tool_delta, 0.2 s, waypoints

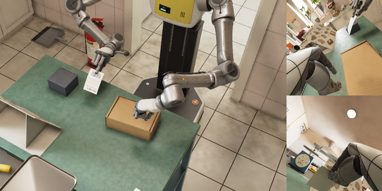R -169 1363 1337, -38 53 -76, -23 -85 -47, 0, tips 17 43 134, 18 54 135, 7 49 68, -11 47 60. L 59 1386 1072, -13 99 -1, 98 12 -13, 12, tips 15 -31 134, 16 -71 136, 7 -47 80, -11 -43 71. Base. Camera 2362, 4 75 66, 100 -5 0

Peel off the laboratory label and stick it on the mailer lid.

R554504511499502499500t500511496i502487495m500500500r500500500 L508505498497501506499t500500500i500500499m500500500r500500500 B500500500
